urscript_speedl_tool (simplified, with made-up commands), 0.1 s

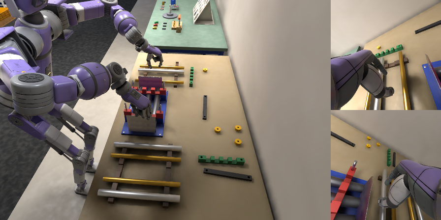R -98 635 645, 0 100 -2, 93 -1 -37, 23, tips 15 21 124, 15 73 125, 6 43 74, -10 41 66. L -59 661 1089, 0 100 3, -95 1 -30, 22, tips 15 -21 124, 15 -73 126, 7 -43 74, -10 -40 66. Base. Camera 784, 0 68 73, 100 0 0

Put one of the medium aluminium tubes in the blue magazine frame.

right: speedl(in_tool([-0.063, 0.071, 0.001, 0.05, 0.00, 1.69]), a=5)
right: rq_move(195)
right: set_thumb([0.000, 0.000, 0.000])
right: set_index([0.000, 0.000, 0.000])
right: set_middle([0.000, 0.000, 0.000])
right: set_ring([0.000, 0.000, 0.000])
left: speedl(in_tool([-0.107, -0.124, 0.057, -0.04, 0.03, -1.81]), a=5)
left: rq_move(195)
left: set_thumb([0.000, 0.000, 0.000])
left: set_index([0.000, 0.000, 0.000])
left: set_middle([0.000, 0.000, 0.000])
left: set_ring([0.000, 0.000, 0.000])
set_base([0.000, 0.000, 0.00])
